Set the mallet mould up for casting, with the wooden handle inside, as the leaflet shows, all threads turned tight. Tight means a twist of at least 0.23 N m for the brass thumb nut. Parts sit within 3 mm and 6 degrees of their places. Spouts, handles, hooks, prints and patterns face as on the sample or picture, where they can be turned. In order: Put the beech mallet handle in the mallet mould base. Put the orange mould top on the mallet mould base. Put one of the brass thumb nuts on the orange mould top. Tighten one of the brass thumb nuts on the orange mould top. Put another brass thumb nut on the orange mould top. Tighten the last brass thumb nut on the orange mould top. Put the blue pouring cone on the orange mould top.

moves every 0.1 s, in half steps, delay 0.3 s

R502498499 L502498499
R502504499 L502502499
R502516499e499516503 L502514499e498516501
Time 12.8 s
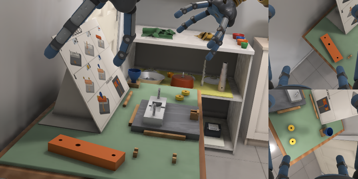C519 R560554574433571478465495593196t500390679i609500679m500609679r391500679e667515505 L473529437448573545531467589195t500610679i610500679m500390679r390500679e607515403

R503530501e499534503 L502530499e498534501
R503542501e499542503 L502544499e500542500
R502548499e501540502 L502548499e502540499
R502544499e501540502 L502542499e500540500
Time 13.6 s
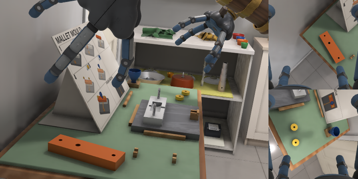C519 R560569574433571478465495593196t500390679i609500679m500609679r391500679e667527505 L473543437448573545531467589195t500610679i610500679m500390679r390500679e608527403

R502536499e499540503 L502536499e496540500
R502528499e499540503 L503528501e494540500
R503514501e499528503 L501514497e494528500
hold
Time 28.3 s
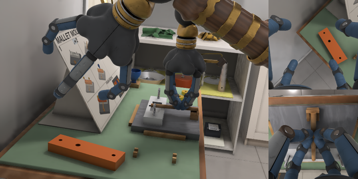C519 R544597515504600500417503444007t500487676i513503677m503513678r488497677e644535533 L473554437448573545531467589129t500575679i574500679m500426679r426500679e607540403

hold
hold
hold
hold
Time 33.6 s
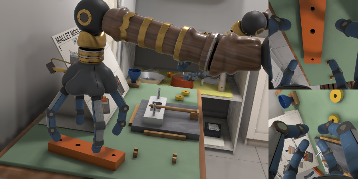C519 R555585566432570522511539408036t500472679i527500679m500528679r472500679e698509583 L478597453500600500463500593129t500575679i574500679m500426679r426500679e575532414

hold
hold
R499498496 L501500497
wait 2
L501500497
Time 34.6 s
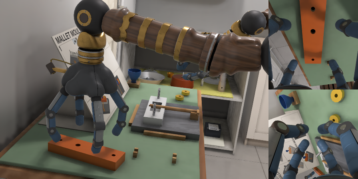C519 R555585566432570522510539408036t500472679i527500679m500528679r472500679e698509583 L478598453500600500463500593128t500574679i574500679m500426679r426500679e575532414

L501532497t500495500i495500500m500505500r505500500
L501530497t500495500i495500500m500505500r505500500
L501526497t500495500i495500500m500505500r505500500
L501520497t500495500i495500500m500505500r505500500
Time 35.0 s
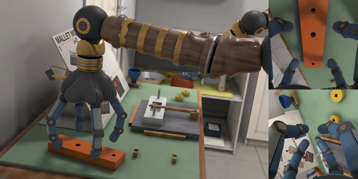C519 R555585566432570522510539408036t500472679i527500679m500528679r472500679e698509583 L478604453500600500463500593114t500567679i567500679m500433679r433500679e575532414

L501514497t500495500i495500500m500505500r505500500
L501506497t500495500i495500500m500505500r505500500
Lt500494500i495500500m500505500r505500500
L502500499t500494500i495500500m500505500r505500500
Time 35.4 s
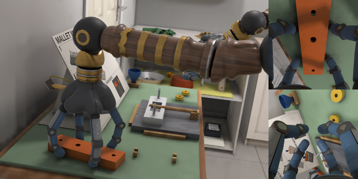C519 R555585566432570522510539408036t500472679i527500679m500528679r472500679e698509583 L478609453500600500463500593103t500561679i562500679m500438679r438500679e575532414

Lt500494500i494500500m500506500r506500500
Lt500494500i494500500m500506500r506500500
Lt500494500i494500500m500506500r506500500
Lt500499500i494500500m500506500r506500500
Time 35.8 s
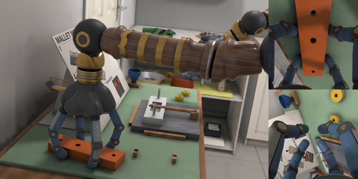C519 R555585566432570522510539408036t500472679i527500679m500528679r472500679e698509583 L478609453500600500463500593089t500553679i556500679m500444679r444500679e575532414

Li499500500m500501500r506500500
Lt500495498i494500498m500506498r505500498
Lt500486496i483500495m500517495r516500495
Lt500478493i472500490m500528490r526500490
Lt500477492i469501488m499531488r529499489
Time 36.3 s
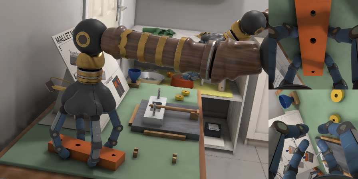C519 R555585566432570522510539408036t500472679i527500679m500528679r472500679e698509583 L478609453500600500463500593084t500551679i552500679m500448679r450500679e575532414

hold
Lt500480492i471504489
Lm499529489r527497489
L501496497i471505489
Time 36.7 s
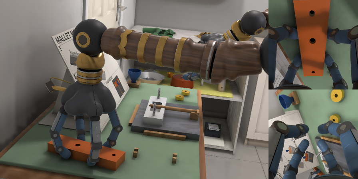C519 R555585566432570522510539408036t500472679i527500679m500528679r472500679e698509583 L478609453500600500463500593076t500547678i549498678m501451678r453502678e575532414

hold
hold
Li471506489r526496490
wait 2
L501490497i471506489m497529490r526495490
L501482497
L501470497
L504458500499502498500i471507489m496529489
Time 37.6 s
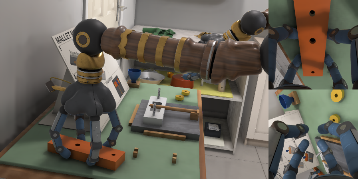C519 R555585566432570522510539408036t500472679i527500679m500528679r472500679e698509583 L478609453500600500463500593076t500547678i549498678m502451678r453501678e575532414

L522448506499514498500
L542442513500528500500
L564444526500538500500
L577446540500544500500i471508489r526494490
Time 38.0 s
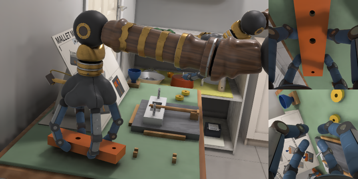C519 R555585566432570522510539408036t500472679i527500679m500528679r472500679e698509583 L479602453500600500465500594076t500547678i549498678m502451678r453501678e577532414

L581454552500546500500
L578462559502546499500
L574470567502546499500
L571474575503548501500i471509489m495529489
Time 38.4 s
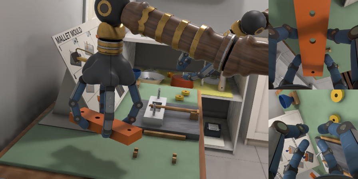C519 R555585566432570522510539408036t500472679i527500679m500528679r472500679e698509583 L493589460499600500495500600076t500547678i549498678m502451678r453501678e587536413

L565476582501548502500
L560480586501546502500
L554482591503544501500
L549486595503544501500
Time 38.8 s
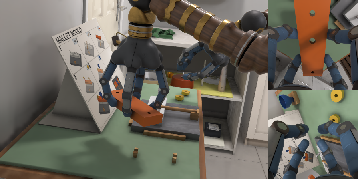C519 R555585566432570522510539408036t500472679i527500679m500528679r472500679e698509583 L509583476497600502531499595077t500547678i549499678m502451678r453501678e592537415

L541490598500542500500
L535492598499540498500i471510489m494529489r526493490
L528500592499540498500
L522508582499536496500
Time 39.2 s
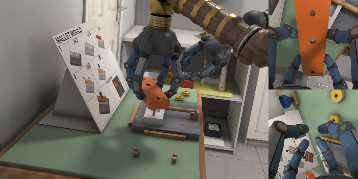C519 R555585566432570522510539408036t500472679i527500679m500528679r472500679e698509583 L520580497497600503561500579077t500547678i549499678m502451678r453501678e589535421

R501498497 L511516549499522496500e465482527
L505522517501510497500
L499520498
L500514496i470511488r526492490
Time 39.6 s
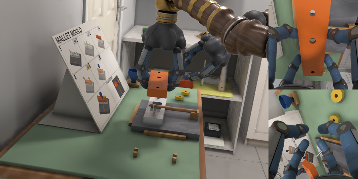C519 R555585566432570522510539408036t500472679i527500679m500528679r472500679e698509583 L526581517499600500581500559077t500547678i549499678m502451678r453501678e580531430

hold
L501500497
hold
hold
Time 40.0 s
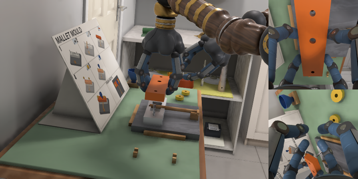C519 R555585566432570522510539408036t500472679i527500679m500528679r472500679e698509583 L526586518500600501582499557077t500547678i549499678m502451678r453501678e581531430

hold
Lm493529489
hold
L500498496
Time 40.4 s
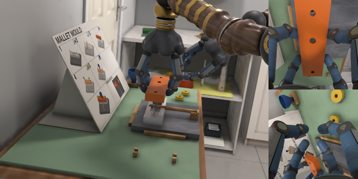C519 R555585566432570522510539408036t500472679i527500679m500528679r472500679e698509583 L526586518500600501582499557077t500547678i549499678m502451678r453501678e581531429

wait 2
Li471512488m492529489r526491490
hold
L501500497
L501504497
L501508497501498502500
L501508497
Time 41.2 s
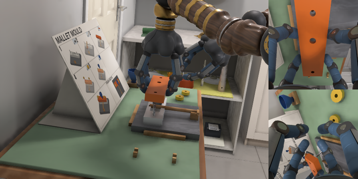C519 R555585566432570522510539408036t500472679i527500679m500528679r472500679e698509583 L526586518500600501582499557077t500547678i549499678m502451678r453500678e581531429

L501508497
L501508497
L501508497500498500500
L501506497t501480493i470513488m491529489
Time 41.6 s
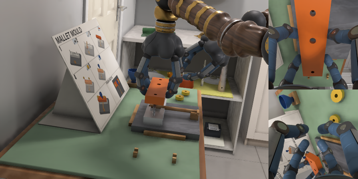C519 R555585566432570522510539408036t500472679i527500679m500528679r472500679e698509583 L526588518499600501582500558077t500547678i549499678m502451678r453500678e581531429

L501506497500500500500
L501508497
L501508497
L501508497
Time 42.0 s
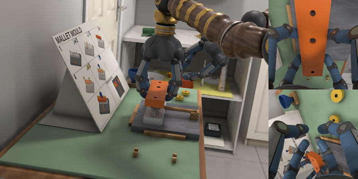C519 R555585566432570522510539408036t500472679i527500679m500528679r472500679e698509583 L526590518499600501581500558077t500548678i549499678m501451678r453500678e582531429

L501508497
L501508497
L501506497
L501506497t501479493i470514488m490529489r526490490
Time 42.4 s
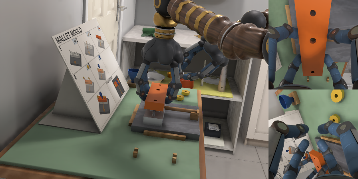C519 R555585566432570522510539408036t500472679i527500679m500528679r472500679e698509583 L526593518500600501581500558077t500548679i549500678m501451678r453501678e582531429

L501508497
L501508497
L501508497t501479492
L501508497
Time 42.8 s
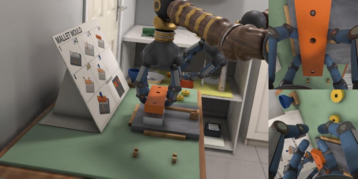C519 R555585566432570522510539408036t500472679i527500679m500528679r472500679e698509583 L526595518500600501581500558077t500548679i549500678m501451678r453500678e582532429

L501506497
L501506497
L501506497
Lt501479492m489528489
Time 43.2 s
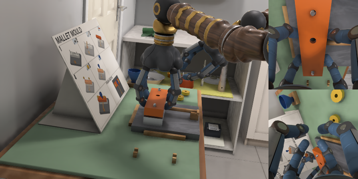C519 R555585566432570522510539408036t500472679i527500679m500528679r472500679e698509583 L526597518500600501581500558077t500548679i549500678m501451678r453501678e582532429

L501498497
hold
hold
hold
hold
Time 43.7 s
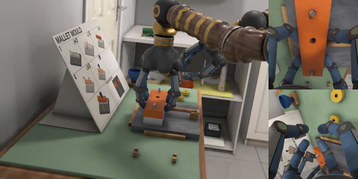C519 R555585566432570522510539408036t500472679i527500679m500528679r472500679e698509583 L526598518500600501581500558077t500548679i549500678m501451678r453501678e582532429

hold
R501502497500500496500t500496500i504500500m500504500r496500500 Lt501487496i481504494m493518494r516496495
R500506500501498491500t500490500i510500500m500509500r490500500 L501496497t500498499i497502499m499503499r503499499
R499510503499496481500t500485500i515500500m500514500r485500500 Lt500501500i501500500m500499500r499500500
R495510504497494471500t500485500i516500500m500515500r484500500 Lt500501500i501501500m500499500r499499500
R494512500496492463500r489500500 Lt500502500i501501500m500499500r498499500
R493512499496490458500e399460554 Lt500502500i502501500m499498500r498499500
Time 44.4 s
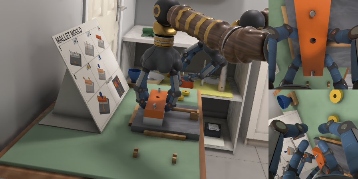C519 R555586567436573521513538408048t500466679i533500679m500534679r467500679e693507587 L526598518500600501581500558079t500549679i551499679m501450679r452501678e582532429

R490512497494488457500e392462543 L501494497t500508500i507502500m499493500r492499500
R490514496492488458500 L501490497t500510500i509502500m498491500r489498500
R490516497492486458500 L501478497t500507500i506501500m499494500r492499500
R490520497490486459500 L500466496t500502500i502500500m499498500r497500500
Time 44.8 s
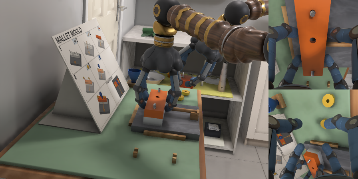C519 R554590567454587516527531409073t500454679i546500679m500546679r454500679e678501597 L526598518499600501581500558083t500551679i552499679m502448679r450501678e582532429

R491522499490488463500 L490454487502500499500t500499500i499500500
R494522500490490470500 L477448475504500499500
R497516499492494480500 L454446456508500499500
R499510498496496489500 L433450436511498500500
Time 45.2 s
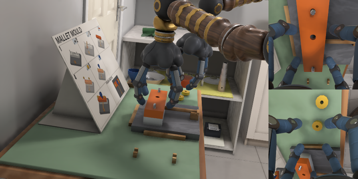C519 R552595567486599505545511411074t500453679i547500679m500546679r453500679e651492602 L526593518499600501581500558099t500560679i560500679m500441679r441500679e582532428

R501504497498498494500 L425454427516500502500
L426460422519504503500
L425464420520506507500
L424466423524508512500
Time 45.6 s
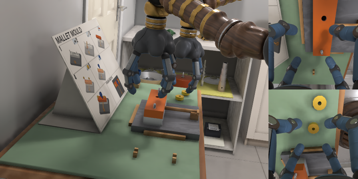C519 R552599567500600500550499413074t500453679i547500679m500546679r453500679e643491601 L514581507499600509581495558098t500559679i559500679m500441679r441500679e582533423

L426472424528512515500
L429476425530516520500
L432482426530518527500
L432488428530520533500
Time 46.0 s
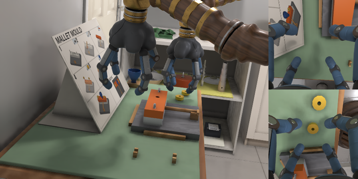C519 R552599567501600499550499413074t500453679i547500679m500546679r453500679e643491601 L497573491494596527585491552098t500559679i559500679m500441679r441500679e584535414

L434496432530522537500
L435498434529524540500
L439500440523524540500
L447500448517520536500
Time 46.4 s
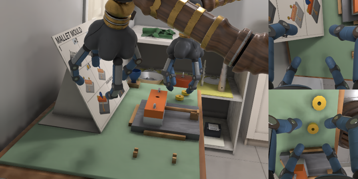C519 R552599567501600499550499413074t500453679i547500679m500546679r453500679e643491601 L480569476480584550593500537098t500559679i559500679m500441679r441500679e590537408

L464500463510512526500
L478498478506506515500
L493498492
hold
